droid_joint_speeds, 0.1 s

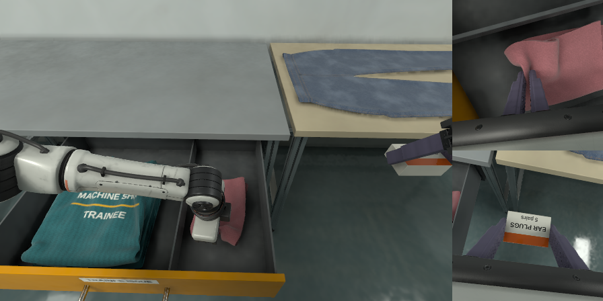R joints 100 88 -85 132 -101 79 44, 432 -358 306, 50 0 -87, 1 -100 0, 78. L joints 76 19 -106 101 61 -71 173, 419 31 39, 18 -3 -98, 97 -13 18, 9. Torso joints 286. Base. Head 0 46. Camera 151 0 611, 70 0 -72, 0 -100 0

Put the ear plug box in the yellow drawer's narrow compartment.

[0.00, 0.00, 0.00, 0.00, 0.00, 0.00, 0.00, 0.42, -0.04, 0.04, -0.03, 0.04, -0.05, 0.05, 0.00, 0.96, 0.000, 0.000, 0.000, 0.00, 0.00, 0.00]
